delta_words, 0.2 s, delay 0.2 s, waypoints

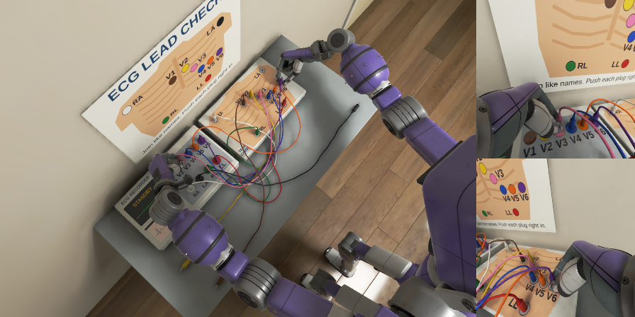R 137 981 571, -36 78 -52, -80 3 60, 1, tips 13 35 124, 16 57 126, 6 45 63, -10 43 56. L -194 966 288, 33 81 48, 78 6 -63, 1, tips 14 -35 124, 16 -57 126, 6 -45 63, -10 -43 56. Base. Camera 1054, -1 96 29, 100 1 0

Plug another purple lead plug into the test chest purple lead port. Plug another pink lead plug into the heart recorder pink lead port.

R left 1 down 4 away 1 ccw 1 close 1t502509497i502491497m500500500r500500500 L down 5 away 2 tipnear 1 tipright 1 close 1t501491497i501510497m500500500r500499500 B500500500
